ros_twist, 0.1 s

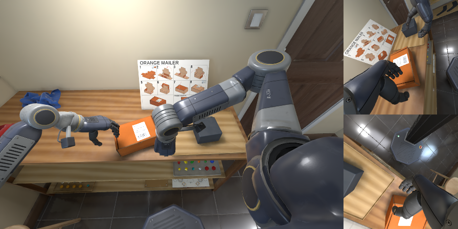R 388 -123 946, 72 -20 -67, -62 24 -74, 53, tips 15 13 124, 21 81 125, 4 81 125, -13 81 122, -28 83 110. L 475 115 954, -3 3 -100, -32 95 4, 53, tips 15 -13 124, 21 -81 125, 4 -81 125, -12 -82 122, -28 -83 109. Base. Head -21 49. Camera 107 -28 1444, 61 -24 -75, -36 -93 0

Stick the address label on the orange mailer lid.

right_twist: {linear: {x: 0.009, y: -0.149, z: -0.005}, angular: {x: 0.02, y: 0.01, z: -0.47}}
right_gripper: {position: 0.053}
right_thumb: {thumb_x: 0.000, thumb_y: 0.000, thumb_z: 0.000}
right_index: {index_x: 0.000, index_y: 0.000, index_z: 0.000}
right_middle: {middle_x: 0.000, middle_y: 0.000, middle_z: 0.000}
right_ring: {ring_x: 0.000, ring_y: 0.000, ring_z: 0.000}
right_little: {little_x: 0.000, little_y: 0.000, little_z: 0.000}
left_twist: {linear: {x: -0.030, y: 0.183, z: 0.039}, angular: {x: -0.03, y: -0.14, z: 0.56}}
left_gripper: {position: 0.053}
left_thumb: {thumb_x: 0.000, thumb_y: 0.000, thumb_z: 0.000}
left_index: {index_x: 0.000, index_y: 0.000, index_z: 0.000}
left_middle: {middle_x: 0.000, middle_y: 0.000, middle_z: 0.000}
left_ring: {ring_x: 0.000, ring_y: 0.000, ring_z: 0.000}
left_little: {little_x: 0.000, little_y: 0.000, little_z: 0.000}
cmd_vel: {linear: {x: 0.000, y: 0.000}, angular: {z: 0.00}}
head: {pan: 0.00, tilt: 0.00}
